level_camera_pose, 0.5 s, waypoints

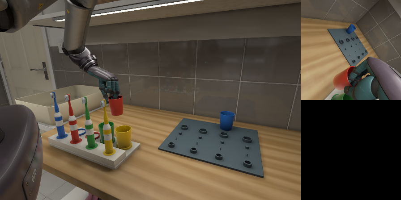R -163 192 646, 5 99 -14, 99 -6 -9, 0, tips 15 37 125, 21 51 125, 5 53 124, -10 40 66, -21 39 60. Base. Camera 351, -1 29 96, 100 3 0
R459548412505599486599494491000t500500500i500500500m500500500r500500500l500500500 B500500500

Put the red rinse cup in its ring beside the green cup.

R436555406503599486595493470000t500515495i499492497m500494498
